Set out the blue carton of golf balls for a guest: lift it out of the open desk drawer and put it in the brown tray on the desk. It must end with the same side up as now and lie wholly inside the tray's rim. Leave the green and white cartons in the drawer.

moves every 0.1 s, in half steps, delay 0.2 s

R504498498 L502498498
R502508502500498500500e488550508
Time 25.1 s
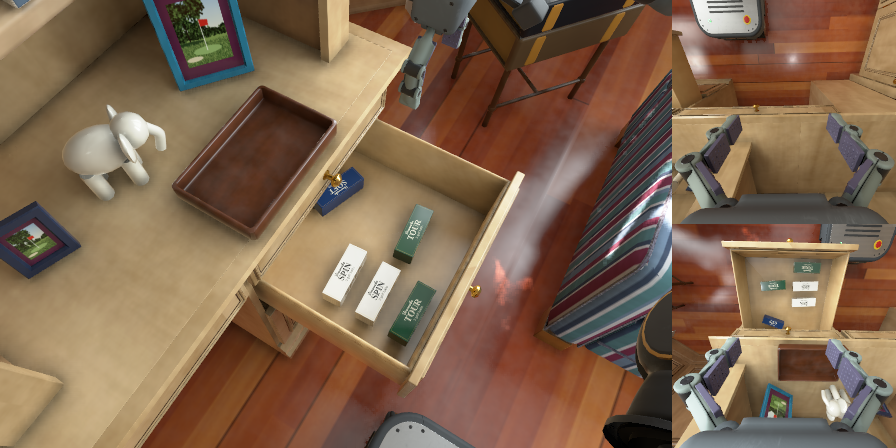C564 R529614359500600500447500415106e602578329 L424614190500600500447500415106e474532131

R496522508500494500500e472594513
R487548518500490502500e462606513
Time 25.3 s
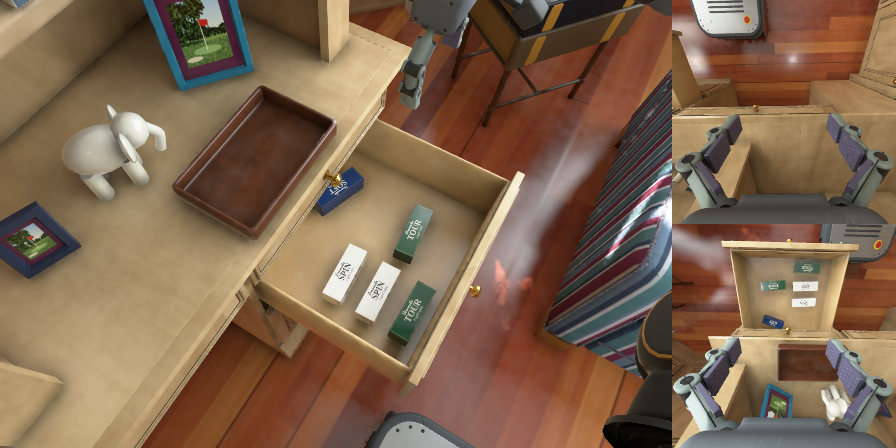C564 R530614359500600500447500415106e602579330 L424614190500600500447500415106e474532131

R481570529502486502500e464594505
R479588537502482502500e474580499
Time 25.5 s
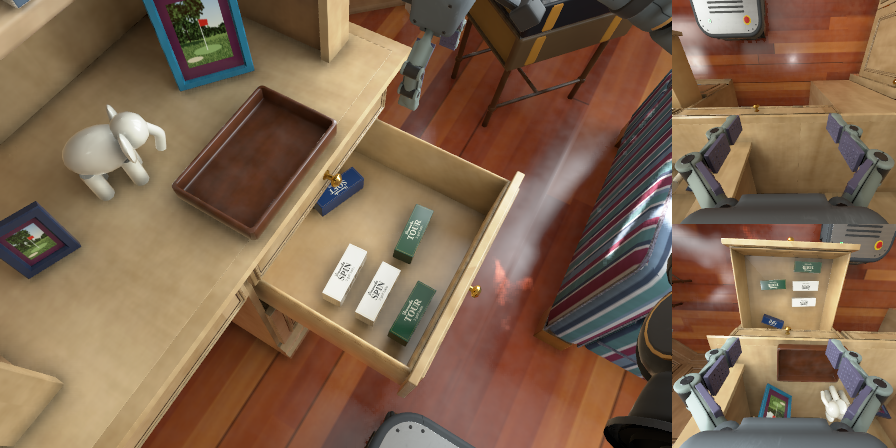C564 R528618361499600500449499414106e599589331 L424614190500600500447500415106e474532131

R479598539504478506500e476568495
R481606541504476508500
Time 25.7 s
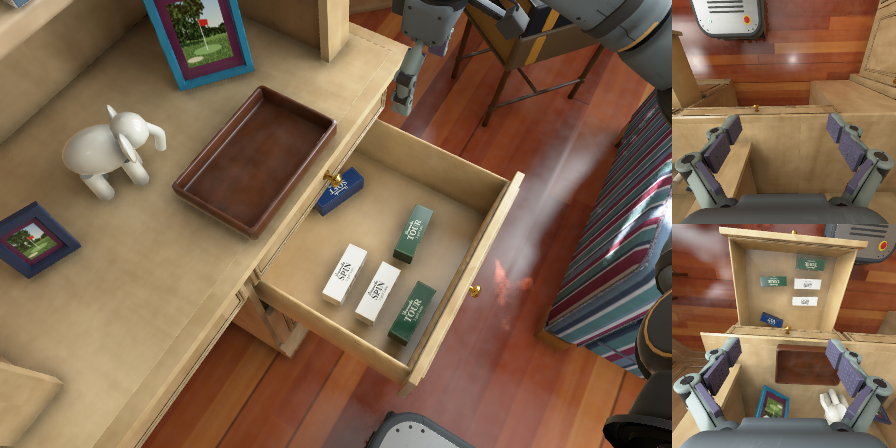C564 R526625364499600500454499411106e596597331 L424614190500600500447500415106e474532131

R485612540506476512500 L502500496
R489612542506474516500
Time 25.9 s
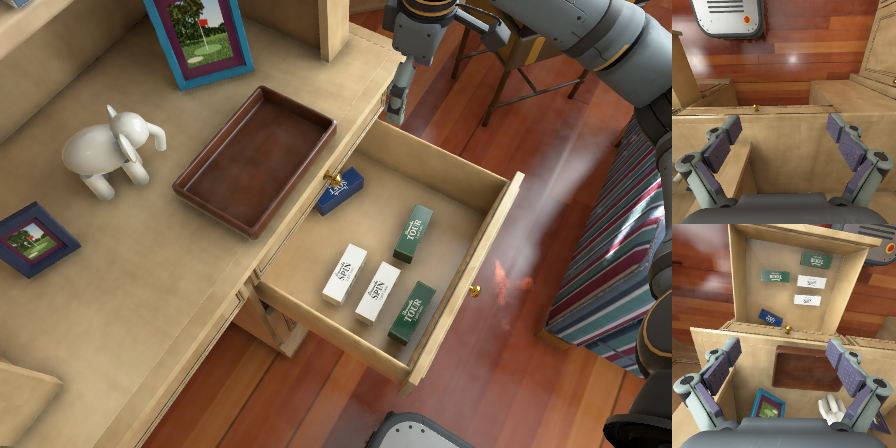C564 R524635368496600500461499408106e594602330 L424614190500600500447500415106e474532131

R493612540509474518500
R497612538509474522500
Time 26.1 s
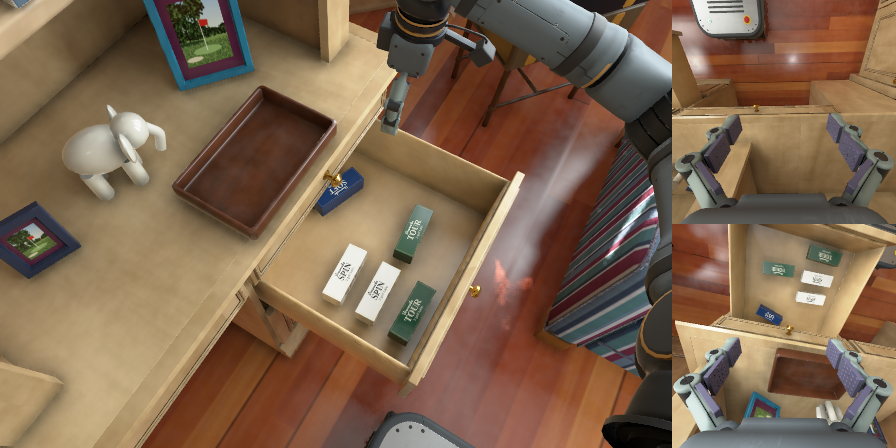C564 R523645372492600501468499405106e595605329 L424614190500600500447500415106e474532131

R503614536509474526500
R509610534507474532500
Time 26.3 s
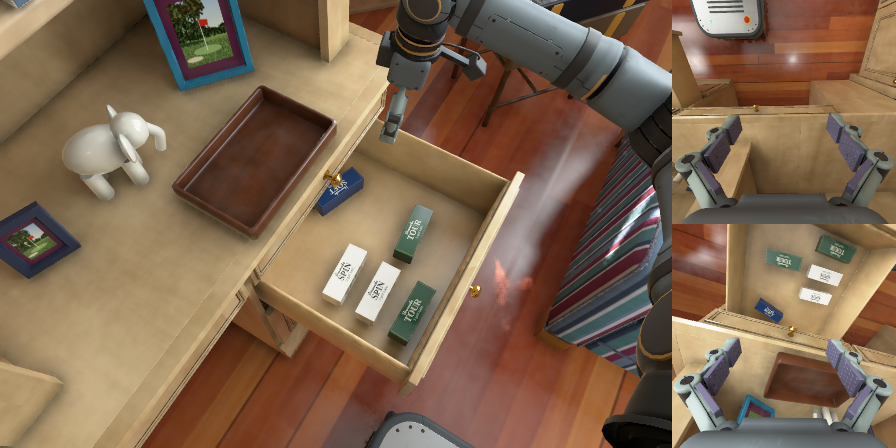C564 R523658376485599502478499402106e597606328 L424614190500600500447500415106e474532131

R515606530507474534500
R519594523505476534500
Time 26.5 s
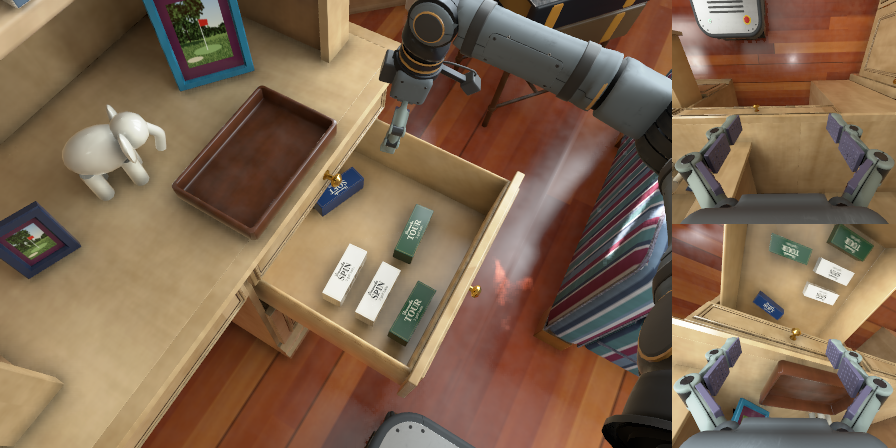C564 R523669379475597502486499401106e600606327 L424614190500600500447500415106e474532131

R521580519505480530500
R518560513503486526500
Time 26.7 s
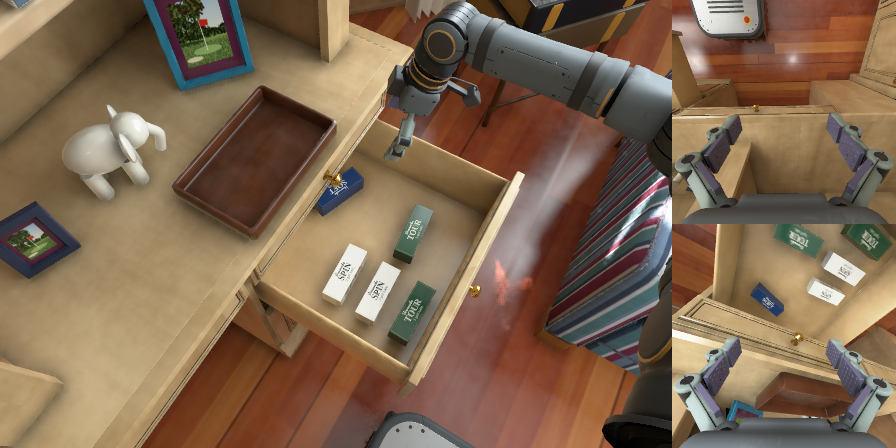C564 R525676381468595501493499400106e602607325 L424614190500600500447500415106e474532131

R514542510503490518500
R510524504502494512500
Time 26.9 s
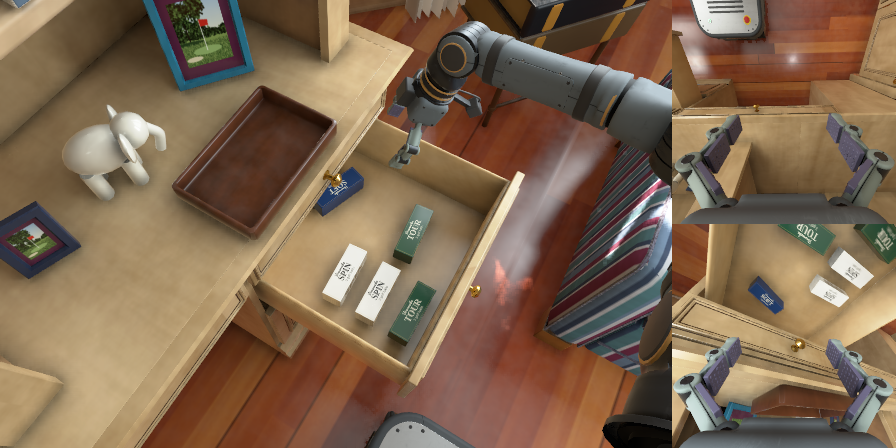C564 R526682383460591500498499400106e602610324 L424614190500600500447500415106e474532131

hold
hold
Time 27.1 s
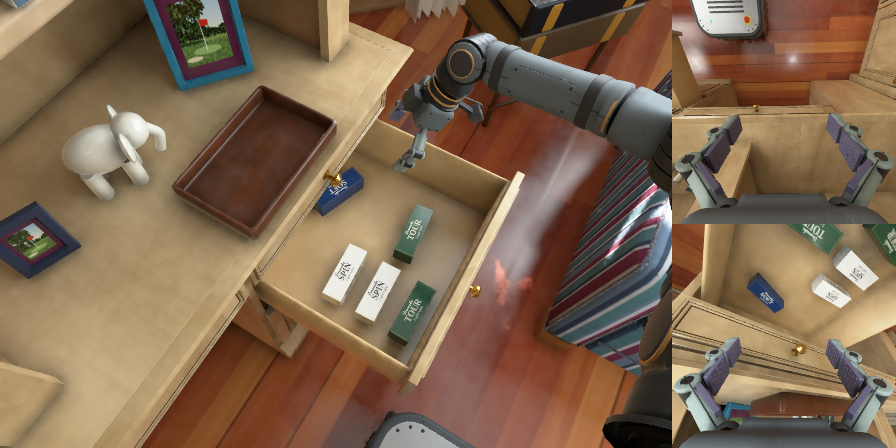C564 R527685383456590499500499400106e602611323 L424614190500600500447500415106e474532131

hold
hold
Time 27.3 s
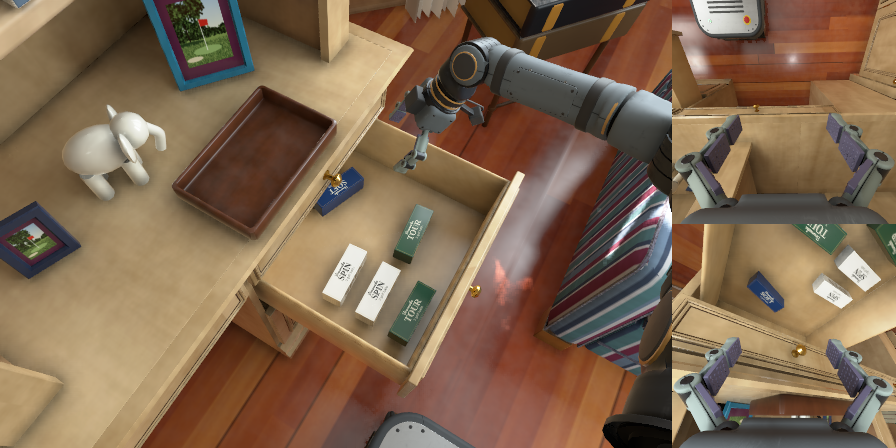C564 R527685383455589500501500400106e603611323 L424614190500600500447500415106e474532131

hold
R502496496
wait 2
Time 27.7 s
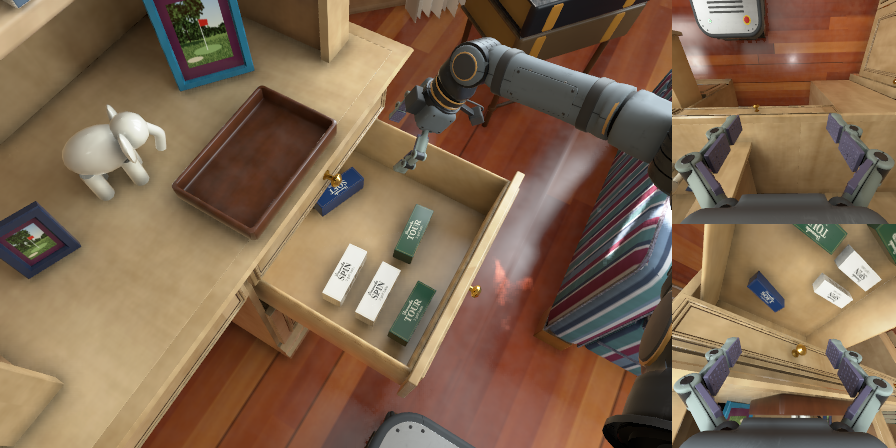C564 R527685383455589500501500400106e603611323 L424614190500600500447500415106e474532131

hold
hold
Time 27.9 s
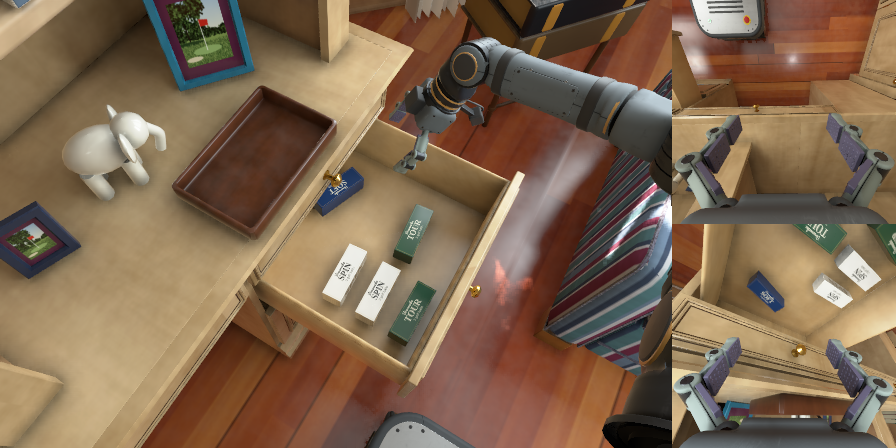C564 R527685383455589500501500400106e603610323 L424614190500600500447500415106e474532131

R500500498 L502502498
R500506498e498514500 L502510498e498508502
R502518498e498524500 L502522498e498520502
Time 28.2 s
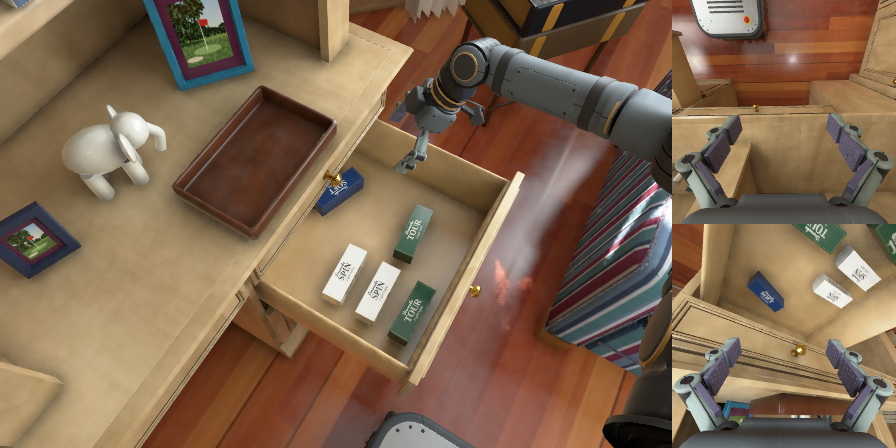C564 R527685383455589500501500400106e603611323 L424614190500600500447500415106e474532131

R502532498e500536500 L500534498e500534502
R502542498e498548500 L500544498e500544502
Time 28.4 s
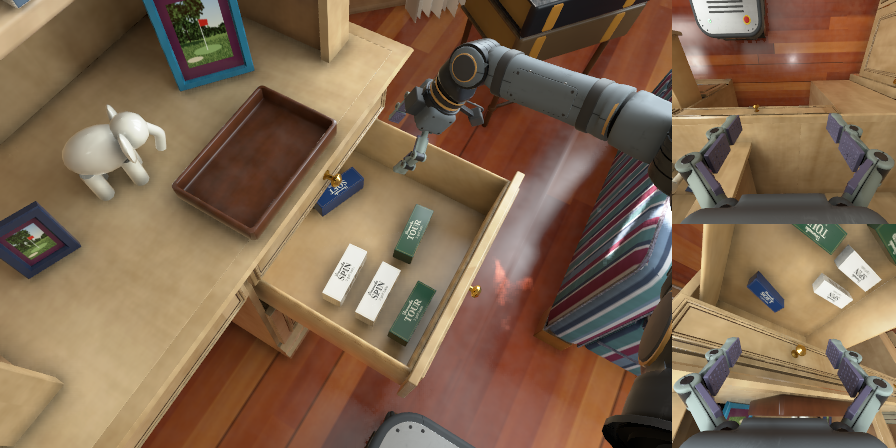C564 R527687383455589500501500400106e603612323 L424616190500600500447500415106e474533131

R500552498e496560498 L500552496e498552500
R500558498e494566496 L502558496e494556498
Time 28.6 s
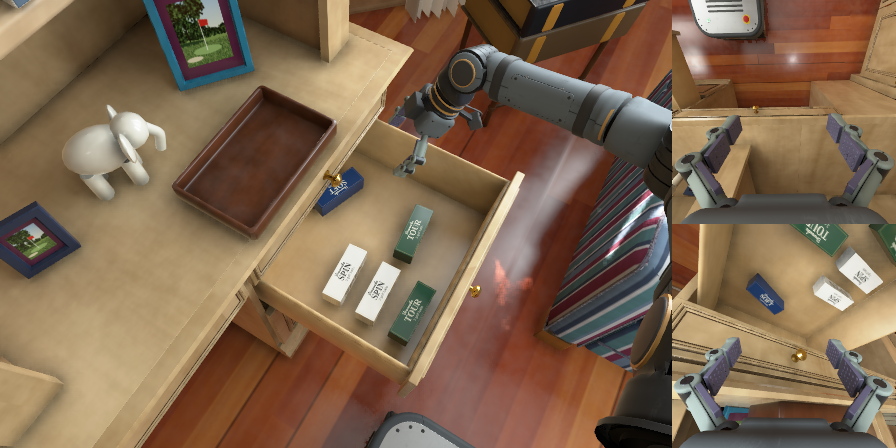C564 R527691383455589500501500400106e603616323 L424620190500600500447500415106e473537131

R500554498e496562496 L502556496e496552500
R500548498e498554498 L502552498e498548502
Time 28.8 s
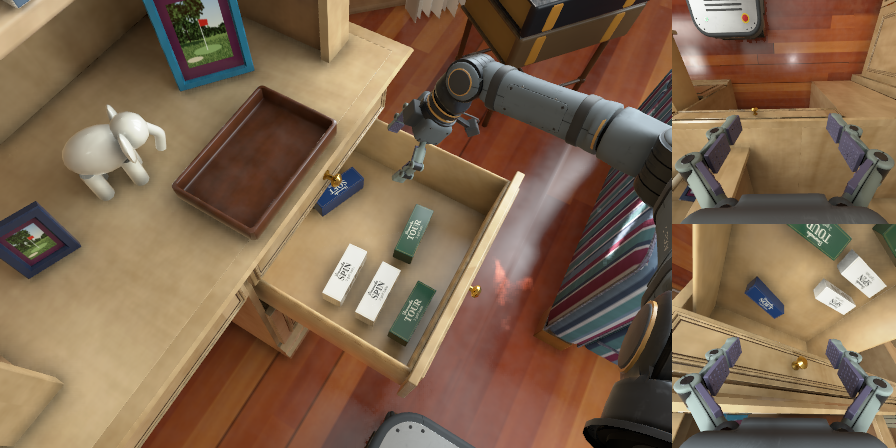C564 R527696383455589499501500400106e602622323 L424625190500600500447500415106e473543131

R502546498e498550500 L502548498e500546504
R502548498e498552500 L502548498e500548502
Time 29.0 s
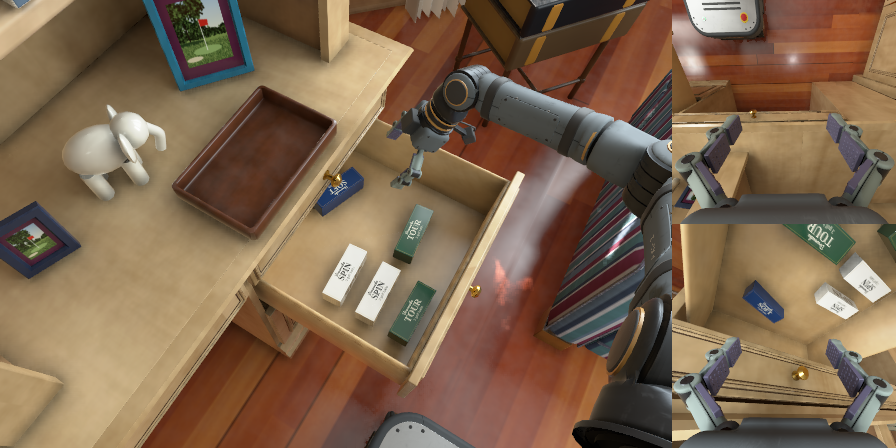C564 R527701383455589500501500400106e602627323 L424631190500600500447500415106e473547131

R502546498e500550500 L502546498e500548502
R500546498e498552500 L500548498e500548502
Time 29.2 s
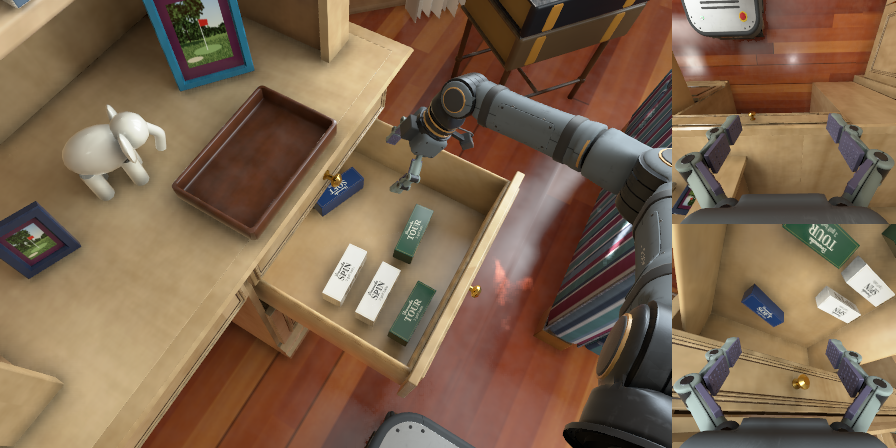C564 R527706383455589500501500400106e602631323 L424635190500600500447500415106e473552131

R500544498e500550500 L500546498e500546504
R500546498e498552500 L502548498e500548502
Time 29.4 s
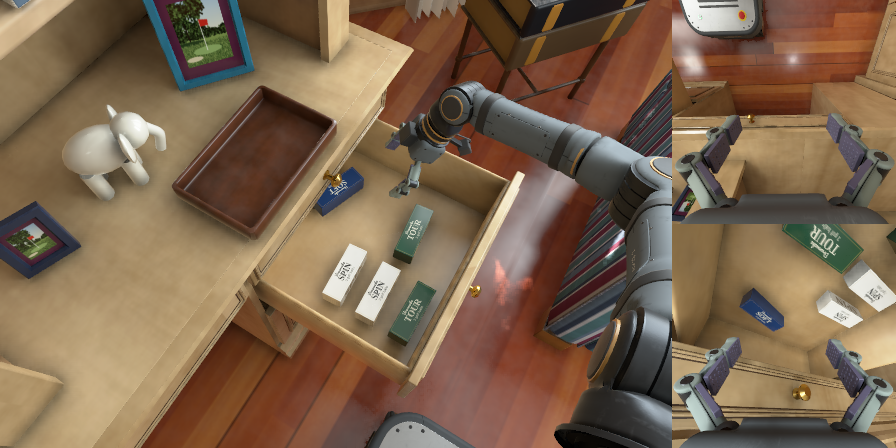C564 R527710383455589500501500400106e602636323 L424639190500600500447500415106e473556131

R502546498e498552500 L502550498e500550502
R502548498e498554500 L502550498e498550500
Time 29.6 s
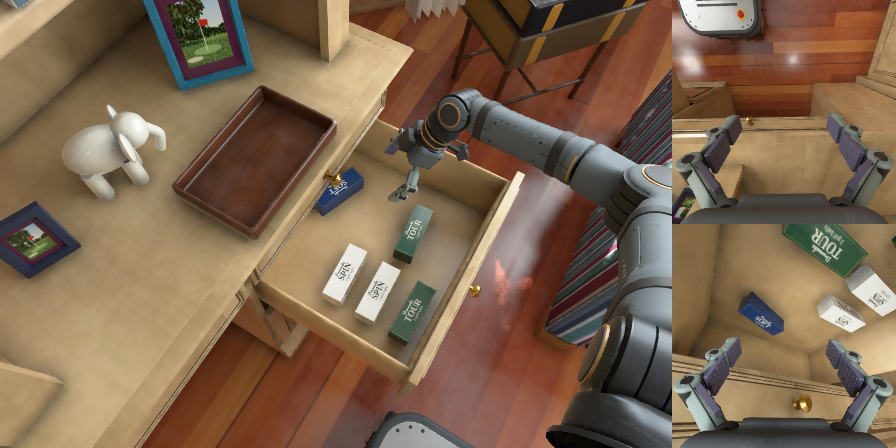C564 R527714383455589500501500400106e602640323 L424644190500600500447500415106e473560131

R502546498e498550500 L500548498e500548502
R500544498e498550500 L500546498e500546502
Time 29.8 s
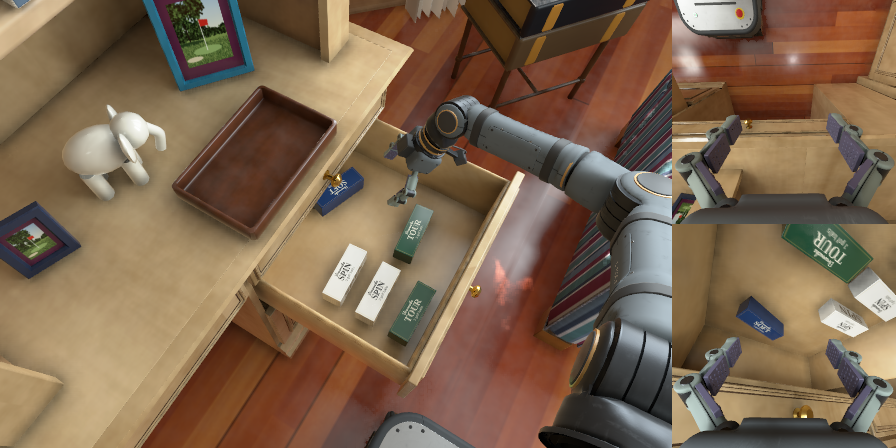C564 R527719383455589500501500400106e602645323 L424649190500600500447500415106e473565131

R500544498e498550500 L502544498e500546502
R500544498e498552500 L502546498e500546502
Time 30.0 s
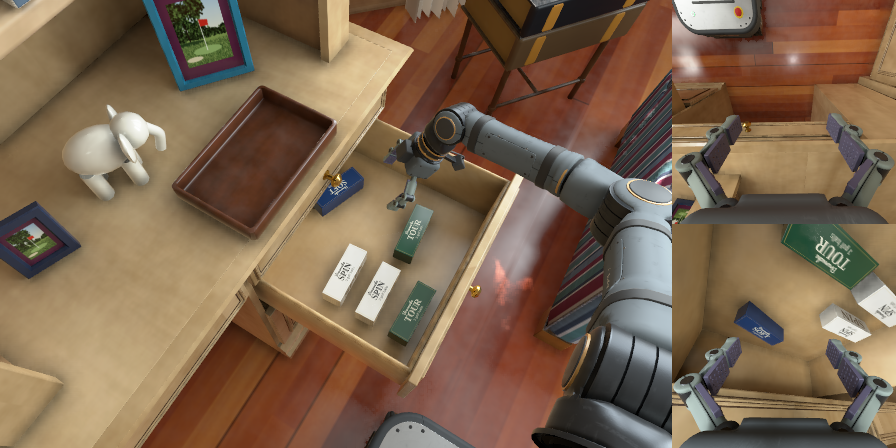C564 R527723383455589500501500400106e602649323 L424653190500600500447500415106e473569131

R502546498e498552500 L502546498e500548502
R502546500e498550500 L500548498e500548502
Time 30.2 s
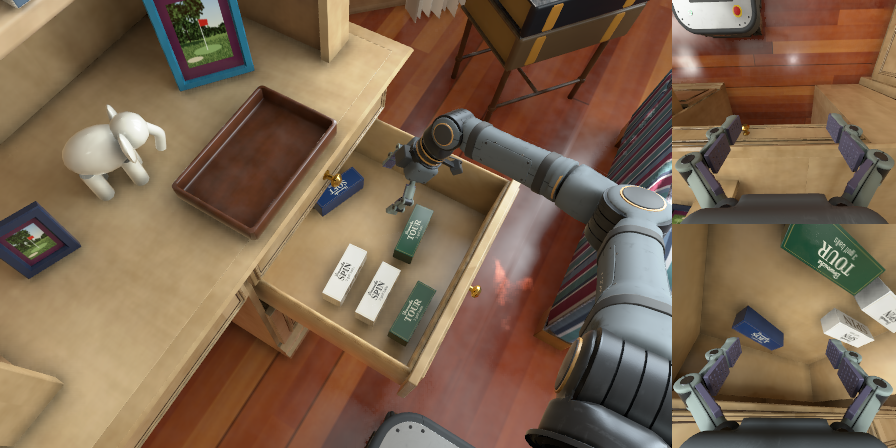C564 R527728383455589500501500400106e602654323 L424657190500600500447500415106e473574131

R502546500e498552500 L500548498e500550502
R500542498e500548502 L500546498e502548502
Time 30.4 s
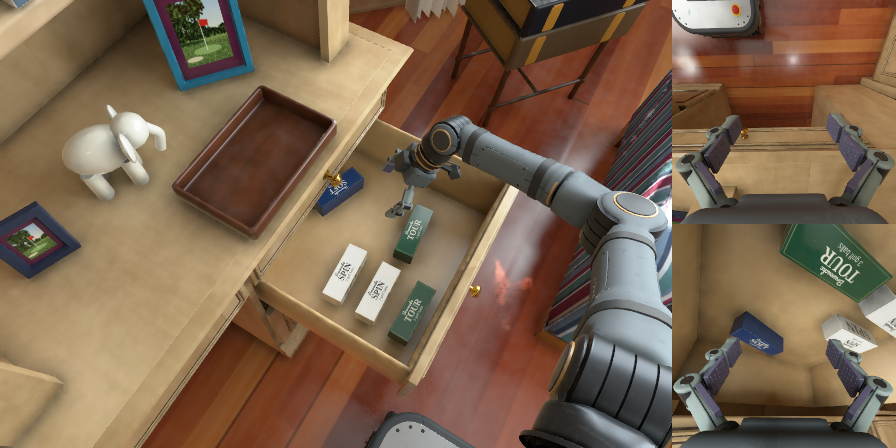C564 R527732383455589500501500400106e602658323 L424662190500600500447500415106e473578131

R500536498e502538504 L502538498e506544504
R502524498e502528504 L502526498e506532504
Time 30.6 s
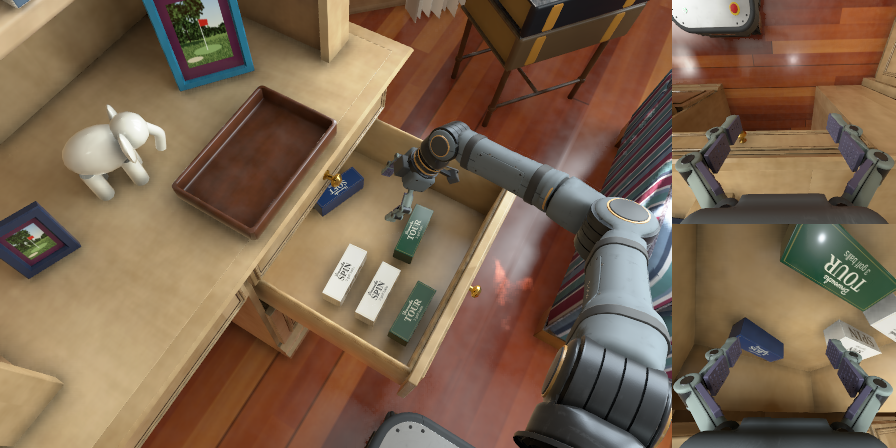C564 R527737383455589500501500400106e602662323 L424667190500600500447500415106e473583131

R502512498
hold
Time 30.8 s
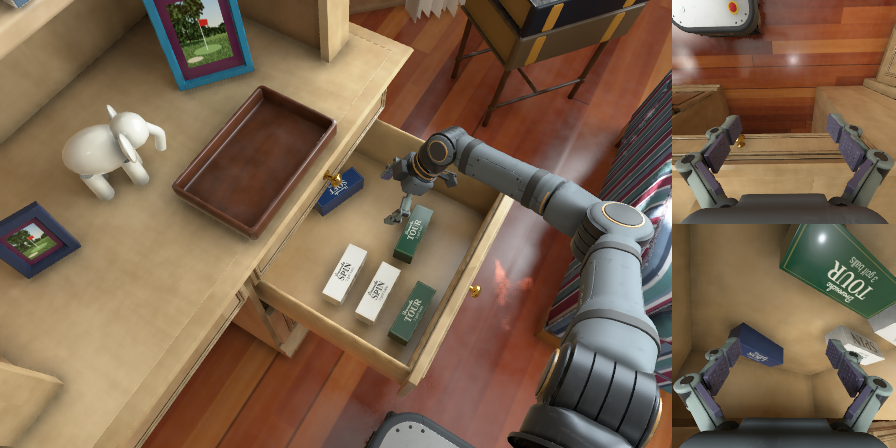C564 R527740383455589500501500400106e603665323 L424669190500600500447500415106e474586131

hold
hold
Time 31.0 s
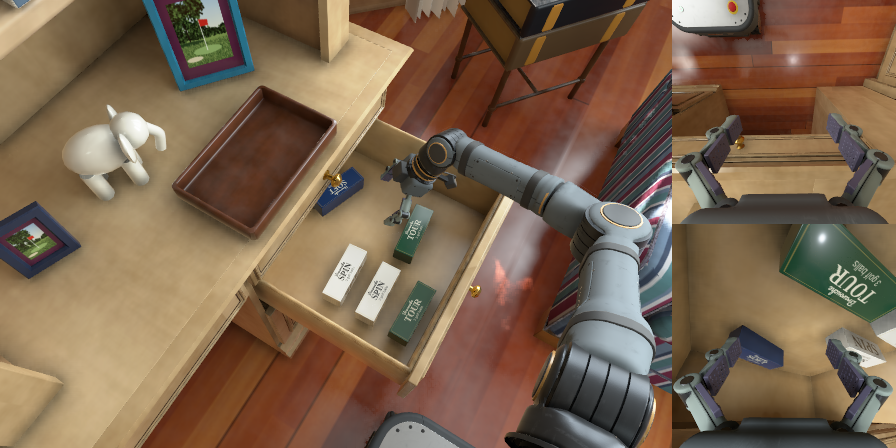C564 R527740383455589500501500400106e603665323 L424669190500600500447500415106e474587131

hold
R486500508502500504500
R471500519504500508500
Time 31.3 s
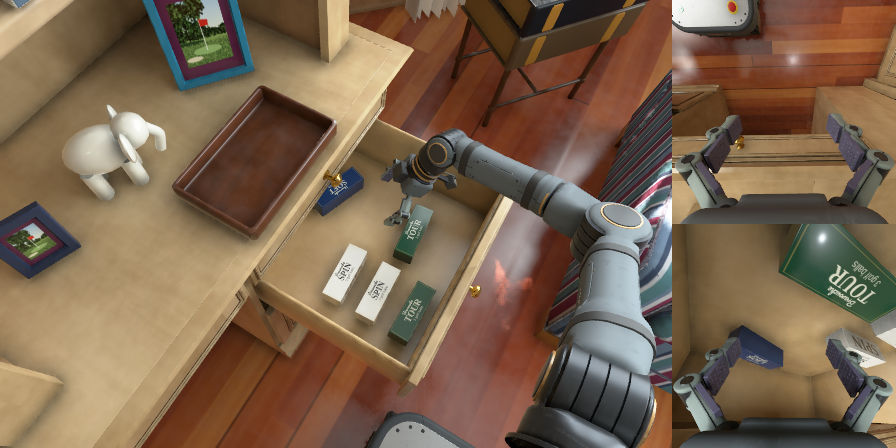C564 R527740383455589500501500400106e603665323 L424669190500600500447500415106e474587131

R447502534506500512500
R433502546508498516500 L500500498
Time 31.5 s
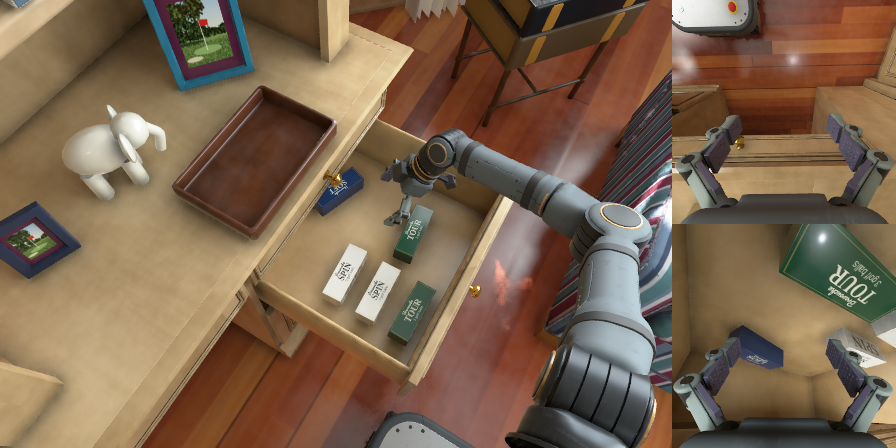C564 R526740384454589500501501400106e601669323 L424669190500600500447500415106e474587131

R428502554511498518500
R432500554513498520500
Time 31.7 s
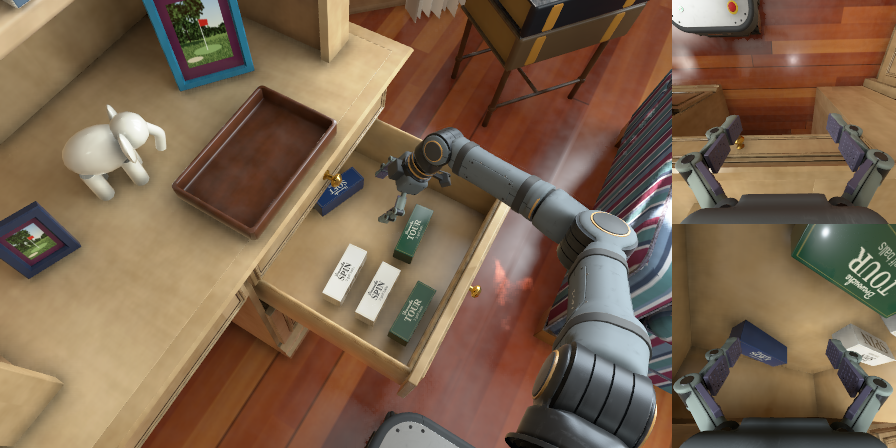C564 R521740387451587501501502400106e595676322 L424669190500600500447500415106e474587131

R447500546510500516500
R465498535510500512500
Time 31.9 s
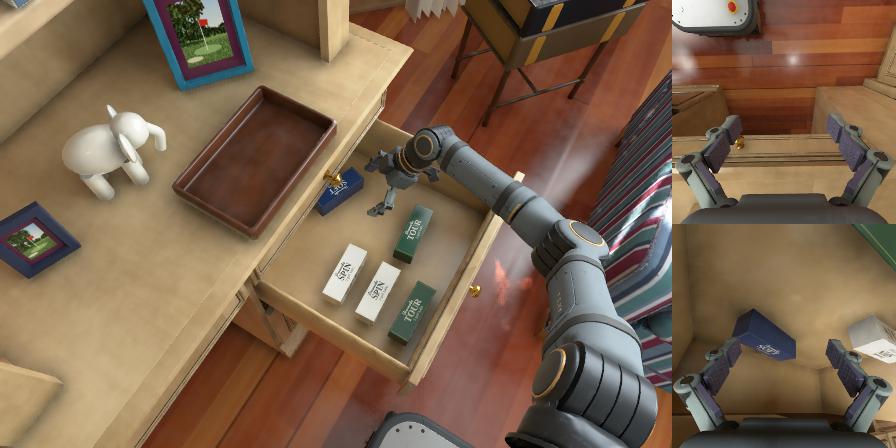C564 R515741392446584503502505400106e586680322 L424670190500600500447500415106e474587131

R483498521
hold
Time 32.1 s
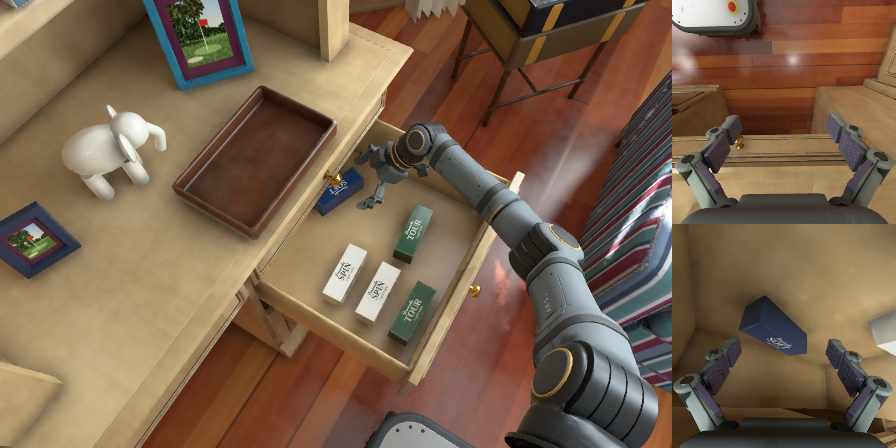C564 R510741396441581505502508400106e581681323 L424670190500600500447500415106e474587131

R500498502502502502500
hold
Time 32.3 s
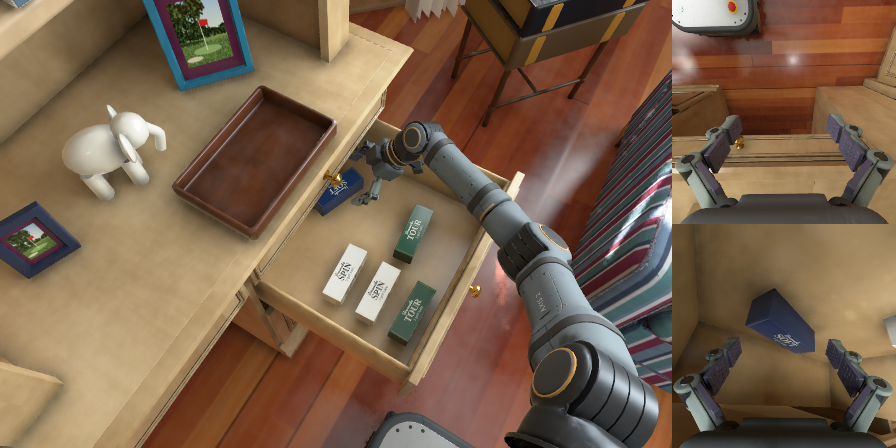C564 R509741398440580507502510400106e579681323 L424670190500600500447500415106e474587131

hold
R494510502
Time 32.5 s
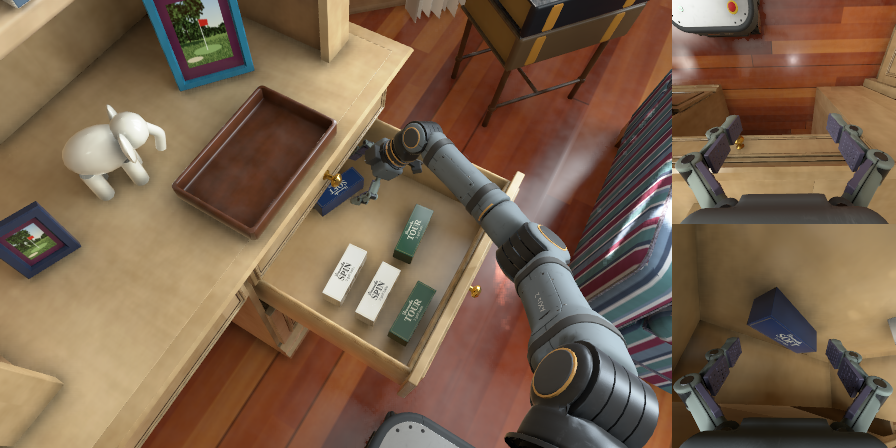C564 R509741398440579507501510401106e580681323 L424670190500600500447500415106e474587131

R484522506
R478532509
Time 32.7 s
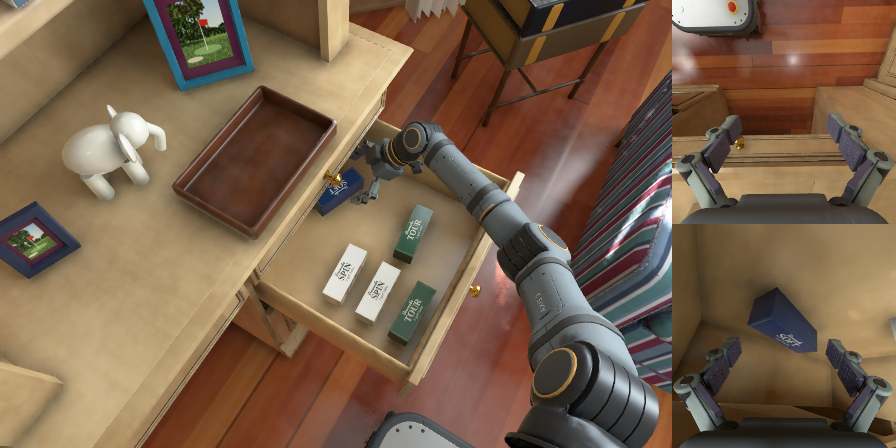C564 R508741399440579508501510401106e579682323 L424670190500600500447500415106e474587131

R478530509
R482528507
